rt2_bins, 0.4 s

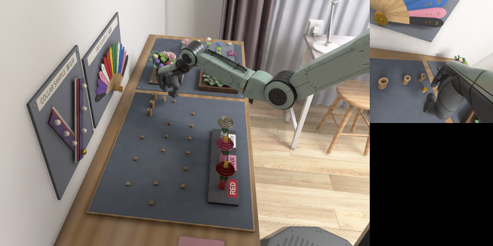R 809 -89 48, 0 1 -100, 92 -38 -1, 9, tips 22 37 129, 24 76 130, 8 52 90, -13 49 80. Base. Camera 204 868 809, 37 -68 -63, -86 -50 4

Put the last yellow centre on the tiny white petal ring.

0 130 127 127 128 129 127 235 128 128 128 128 128 128 128 128 128 128 128 128 128 128 128
